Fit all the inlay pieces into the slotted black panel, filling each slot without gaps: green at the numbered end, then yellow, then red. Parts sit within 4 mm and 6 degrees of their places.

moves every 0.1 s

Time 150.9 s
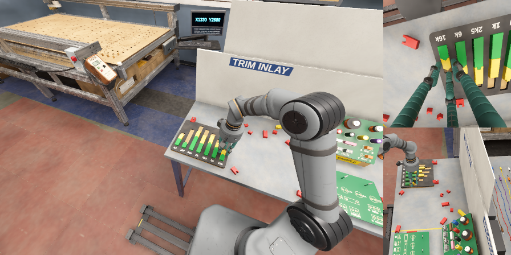C550 R541665349499600499401499484032e563557306

R500495500
R500489500
R501484500
R504482502500501500500
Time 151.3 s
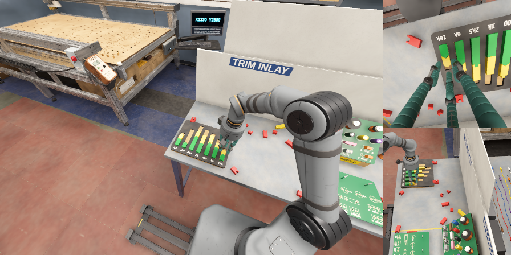C550 R542660349499600499401499484032e564556304

R514487507500505498500
R526495512501508497508
R538499518501511496500
R547500522502513495500
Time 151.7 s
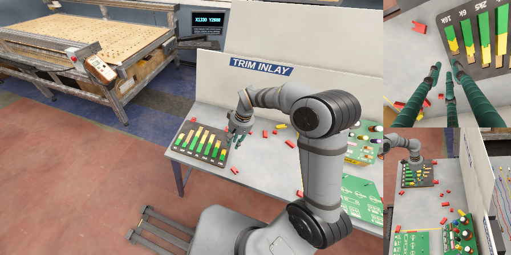C550 R555657355504600500400504498032e568555305

R550500524502514495500
R550500523502515495500
R550500524503515495500e518511510
R550500524504515494500
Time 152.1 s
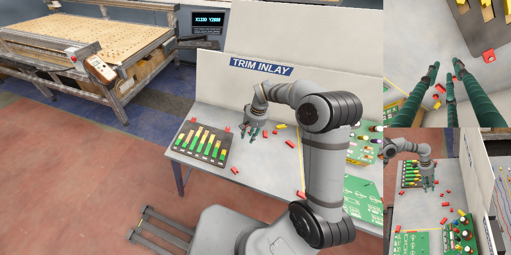C550 R577657366511599502403510521040e576559310

R550500523504515494500
R550500524504514494500
R550500524504514495500
R550500524505514495500
